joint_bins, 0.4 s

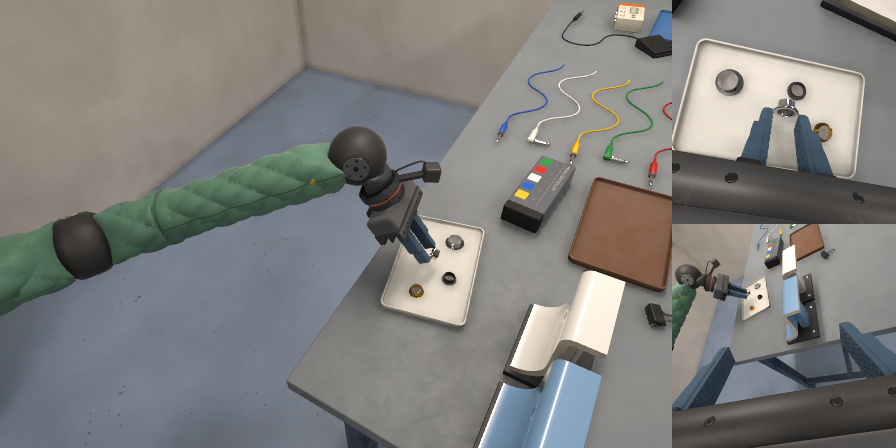R joints -3 53 46 132 -95 83 17, 548 -547 278, 80 36 -49, 24 -93 -29, 110. L joints 66 8 -56 72 -112 77 -21, 940 -181 52, 17 -52 -84, -95 -30 0, 24. Torso joints 561. Camera 477 -422 662, 50 48 -72, 63 -77 -7

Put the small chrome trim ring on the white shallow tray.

128 128 128 128 128 128 128 255 125 131 128 128 128 126 125 0 128
